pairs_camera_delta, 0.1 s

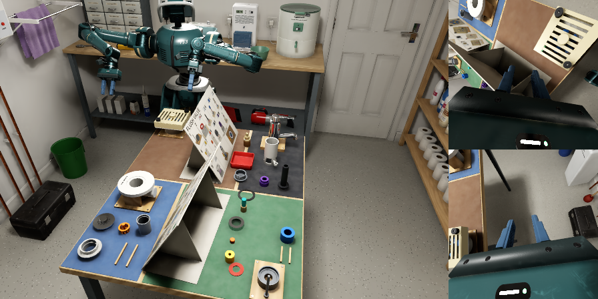R -605 -294 1701, -11 99 -8, -99 -10 14, 35. L -166 -301 1609, -16 98 5, -7 -7 100, 35. Base. Camera 957, 0 -81 -58

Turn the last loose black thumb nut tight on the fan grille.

R: position x=+0 y=+0 z=+0 | L: position x=+9 y=-14 z=-27 rotation rx=+1.8 ry=-21.1 rz=-1.1 | base forward=+0 left=+0 turn_left=+0.0
